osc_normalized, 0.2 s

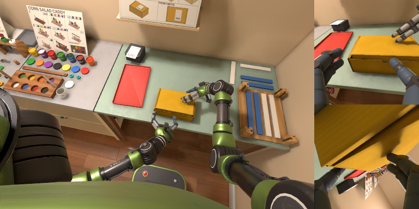R 601 -60 90, -11 76 -64, -88 23 43, 78, tips 0 -49 145, 12 46 147, -12 47 147. L 418 42 134, 94 15 -31, 10 -98 -17, 90, tips 0 54 146, 12 -53 147, -12 -53 147. Base. Camera 95 14 891, 45 10 -89, 21 -98 0

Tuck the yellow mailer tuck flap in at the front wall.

[-0.018, -0.027, -0.012, 0.010, -0.067, 0.049, -0.23, 0.000, 0.000, 0.000, 0.000, 0.000, 0.000, 0.000, 0.000, 0.000, 0.000, 0.000, 0.000, 0.000, 0.000, 0.000, -0.43, 0.000, 0.000, 0.000, 0.000, 0.000, 0.000, 0.000, 0.000, 0.000, 0.000, 0.000, 0.000]
